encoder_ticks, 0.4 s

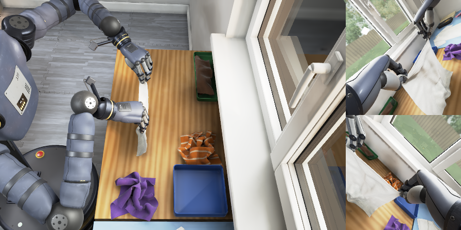R joints 68 34 -52 127 41 -96 55, 513 -76 995, 25 7 -97, 93 26 26, 0, tips 13 47 123, 21 51 126, 2 49 126, -13 47 122, -28 49 110. L joints 69 65 -63 127 67 -39 23, 511 127 984, 33 -33 -88, -63 62 -47, 0, tips 12 -48 121, 22 -52 125, 5 -55 126, -12 -44 120, -28 -49 110. Torso joints 591. Base. Camera 577 -668 1846, 4 59 -80, 100 0 5
2824,2435,1455,3493,2518,961,2672,0,13,47,123,21,51,126,2,49,126,-13,47,122,-28,49,110,2837,2789,1333,3489,2809,1600,2308,0,12,-48,121,22,-52,125,5,-55,126,-12,-44,120,-28,-49,110,591,0,0,2048

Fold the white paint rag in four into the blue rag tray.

2774,2439,1447,3457,2453,1034,2641,0,21,81,102,19,27,114,6,37,119,-13,47,122,-28,50,109,2809,2760,1314,3429,2795,1641,2266,0,20,-75,104,19,-32,115,5,-44,120,-12,-45,121,-28,-50,110,590,0,0,2048
